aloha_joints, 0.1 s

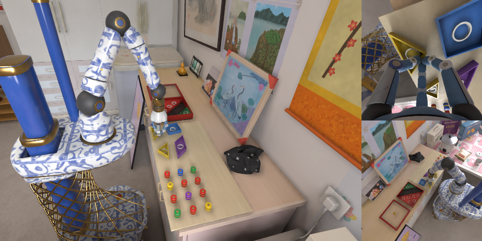R joints -43 28 -34 139 42 23 17, 355 62 31, 0 0 -100, 71 -70 0, 1, tips 0 -10 147, 7 5 146, -6 5 147. Torso joints 524. Base. Camera 223 -821 723, 22 79 -56, 97 -25 4
[-0.757, 0.481, -0.602, 2.424, 0.724, 0.402, 0.305, 0.01, 0.000, -0.010, 0.147, 0.007, 0.005, 0.146, -0.006, 0.005, 0.147, 0.524, 0.000, 0.000, 0.000]

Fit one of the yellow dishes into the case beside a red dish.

[-0.776, 0.470, -0.622, 2.424, 0.706, 0.414, 0.323, 0.00, 0.000, 0.001, 0.141, -0.005, -0.003, 0.139, 0.005, -0.004, 0.139, 0.524, 0.000, 0.000, 0.000]
